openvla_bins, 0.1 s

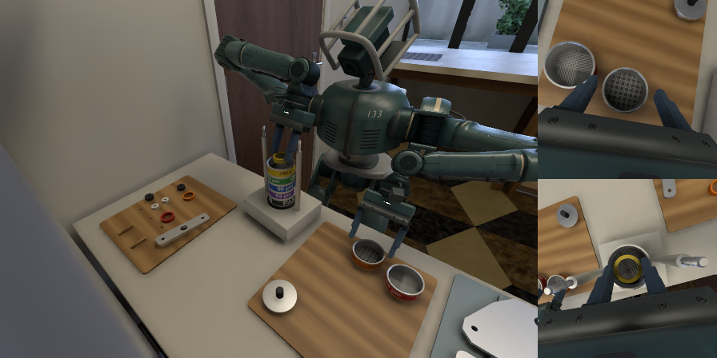R 33 -70 685, -26 92 30, -69 -39 60, 41. L 252 157 625, -34 93 13, -76 -35 55, 87. Base. Camera 573, -4 -81 -59

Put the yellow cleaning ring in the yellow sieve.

128 130 129 128 128 128 82 128 129 129 128 128 128 201 128 128 128
